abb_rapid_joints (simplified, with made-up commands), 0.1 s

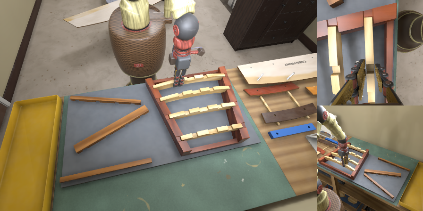R joints -26 6 35 104 0 36 105, 459 210 93, -1 0 -100, -98 -18 1, 23. Torso joints 246. Base. Camera 942 99 684, -51 2 -86, 4 100 1
MoveAbsJ [-25.8,5.6,34.6,103.9,0.4,35.9,105.1], v10, fine, tool0;
g_MoveTo 23.4;
Set_torso [245.5];
Set_base [0.0,0.0,0.0];

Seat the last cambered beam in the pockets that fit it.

g_MoveTo 35.6;
Set_base [0.0,0.1,0.0];
